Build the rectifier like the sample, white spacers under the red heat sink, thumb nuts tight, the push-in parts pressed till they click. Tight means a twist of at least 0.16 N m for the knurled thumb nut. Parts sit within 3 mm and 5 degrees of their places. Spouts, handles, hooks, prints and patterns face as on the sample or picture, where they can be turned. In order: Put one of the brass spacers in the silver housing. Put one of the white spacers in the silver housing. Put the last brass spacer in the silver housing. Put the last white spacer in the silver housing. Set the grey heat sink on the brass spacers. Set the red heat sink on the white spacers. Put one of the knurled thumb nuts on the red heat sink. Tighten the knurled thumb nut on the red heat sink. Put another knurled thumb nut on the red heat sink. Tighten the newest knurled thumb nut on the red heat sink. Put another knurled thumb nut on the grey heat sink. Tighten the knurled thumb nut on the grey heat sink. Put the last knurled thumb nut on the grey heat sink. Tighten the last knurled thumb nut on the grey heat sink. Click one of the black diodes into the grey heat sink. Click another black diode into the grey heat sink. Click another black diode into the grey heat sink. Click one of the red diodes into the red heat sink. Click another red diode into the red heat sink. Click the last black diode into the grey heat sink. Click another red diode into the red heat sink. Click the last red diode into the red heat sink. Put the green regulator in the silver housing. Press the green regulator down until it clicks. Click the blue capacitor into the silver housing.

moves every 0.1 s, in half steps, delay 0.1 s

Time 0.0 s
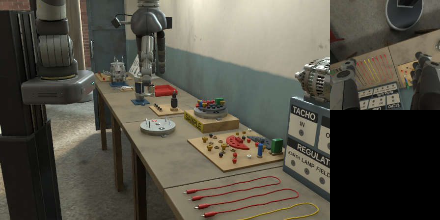C516 R490533476500600500504500600152t500408676i530590678m500590678r470590678e411431526

hold
Ri500503499r500503499
Ri500513494r500513494
Ri500520490r500520490
Ri500528482r500528482
Ri500522485r500522485
Ri500515489r500515489
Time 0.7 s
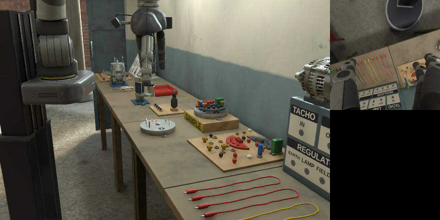C516 R490533476500600500504500600152t500407676i530614666m500590678r470614666e411431526

Ri500507494r500507494
hold
Rt500501500m500499500
R501502515500496500500t500509500m500491500
R506506538500488500500t500512500m500488500
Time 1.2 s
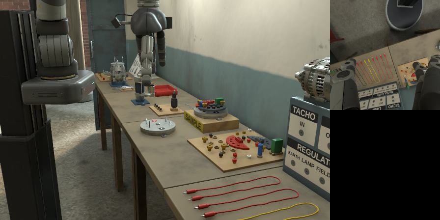C516 R490533476500600500504500600152t500408676i530621660m500589678r470621660e411431526

R510510567500478500500t500511500m500489500
R512514588500472500500t500509499m500490499
R513516598500468500500t500508499m500490499
R515516603500466500500t500507499m500489499
R515516603500466500500t500506500m500488500
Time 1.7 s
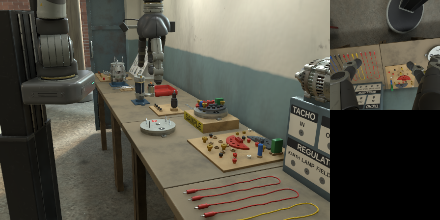C516 R493536498500600500479500598123t500424676i530621661m500570678r470621661e410429534

R513516604502468499500t500507500m500487500
R514518604502468499500t500508500m500487500
R515518603500466500500t500509500m500488500
R515516603502466499500t500509500m500487497
R515516603503466501500t500509500m500488493
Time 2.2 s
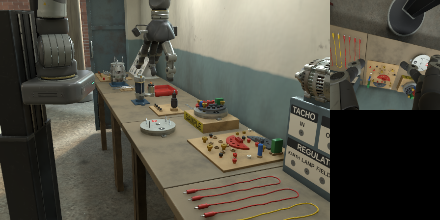C516 R497541527500600499449501586095t500434676i530621661m500552678r470621661e410428543

R513518602502466499500t500509500m500487487
R515518601502468499500t500510500m500487485e520504484
R514518604500468500500t500510500m500489489
R517516601502466499500t500510499m500490495
R515516603502466499500t500512492m500491499
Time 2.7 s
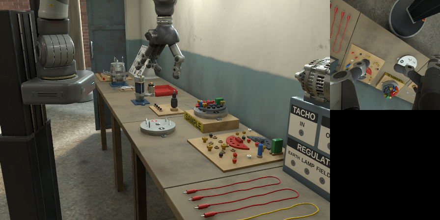C516 R501546556500600499424501565062t500447676i530621661m500532661r470621661e415429540

R516518605502466499500t500512488m500495500
R515518603502466499500t500512484m500495500
R515518601502466499500t500512488m500496500
R515516603500468500500t500509493
R514518604500468500500t500507498
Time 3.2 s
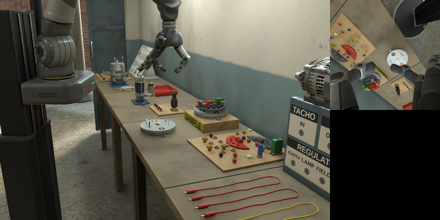C516 R505552588499600499406500533032t500467658i530621661m500522660r470621661e437436536

R514518604502466499500t500505500
R513516602502466499500t500505501m500499500
R512514588502472499500t500504499m500497498
R510512567502478499500t500508497i500501499m500488494r500501499
R507506542501486497500t500502499i500504496m500497499r500504496
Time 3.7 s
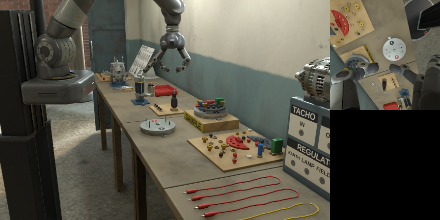C516 R509556612499600499400499507023t500473658i530621661m500520659r470621661e452444542

R503502520501494497500t500507497i500501499m500491496r500501499
R500500506t500501501i500503497m500507503r500503497
hold
Ri500503497r500503497
Rt500499501i500503497r500503497
